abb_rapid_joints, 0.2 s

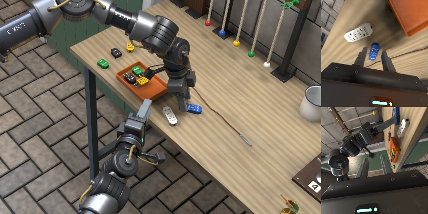R joints 65 -12 -77 65 -6 -1 -30, 571 339 117, 26 97 0, 0 0 -100, 34. L joints -66 143 40 66 -48 25 116, 685 456 31, 27 -4 -96, 18 98 0, 42. Torso joints 575. Camera 580 -579 1163, 2 66 -75, 100 5 7
T_ROB_R: MoveAbsJ [65.1,-12.1,-76.9,64.8,-5.7,-0.6,-29.6], vmax, fine, tool0;
T_ROB_R: g_MoveTo 33.8;
T_ROB_L: MoveAbsJ [-66.4,143.3,40.0,65.8,-47.8,25.0,115.7], vmax, fine, tool0;
T_ROB_L: g_MoveTo 41.8;
Set_torso [574.7];

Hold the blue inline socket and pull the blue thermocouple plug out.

T_ROB_L: MoveAbsJ [-66.3,144.0,36.0,66.8,-43.2,25.6,118.4], vmax, fine, tool0;
